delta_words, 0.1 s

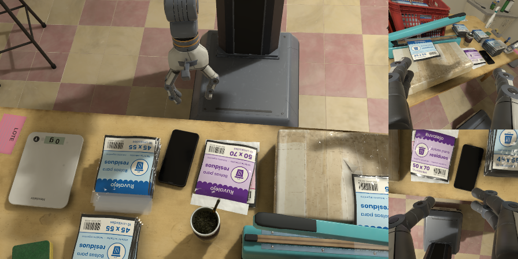R -85 909 566, 1 95 -31, -100 0 -2, 58, tips 0 -39 145, 12 37 146, -12 37 146. L 428 790 590, -62 43 -65, -77 -21 60, 126, tips 0 75 145, 12 -74 147, -12 -74 147. Camera 1900, -8 89 46, 100 9 0

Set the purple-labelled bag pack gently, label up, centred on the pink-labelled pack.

done
